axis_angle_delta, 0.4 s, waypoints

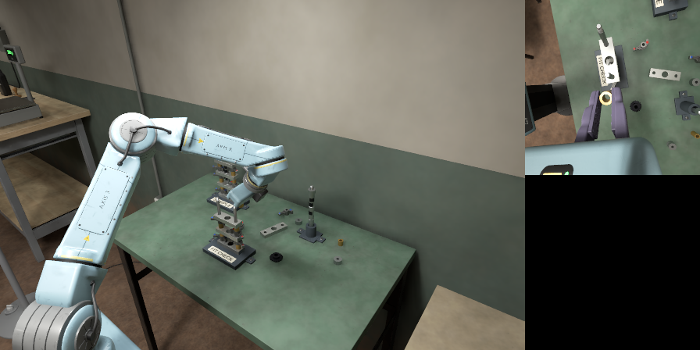R 598 30 221, 1 57 -82, 100 1 2, 15. Base. Camera -26 -592 767, 67 58 -47, 63 -77 -5

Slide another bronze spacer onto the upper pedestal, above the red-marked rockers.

position: 0.1 1.2 0.3; rotation: 0.72 -0.31 -0.62 0.2; gripper: 0.0
base: 0.0 0.0 0.0
